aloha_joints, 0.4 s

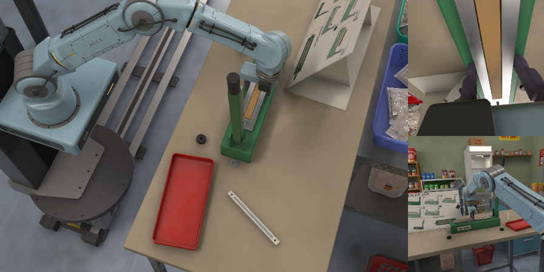R joints -28 52 -24 62 -4 82 72, 685 190 78, 1 0 -100, -100 1 -1, 51. Torso joints 456. Base. Camera 823 -599 1329, -18 42 -89, 94 34 -3
[-0.487, 0.913, -0.420, 1.075, -0.062, 1.436, 1.261, 0.71, 0.456, 0.000, 0.000, 0.000]

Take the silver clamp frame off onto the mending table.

[-0.503, 0.848, -0.431, 1.095, -0.099, 1.493, 1.248, 0.58, 0.457, 0.000, 0.000, 0.000]
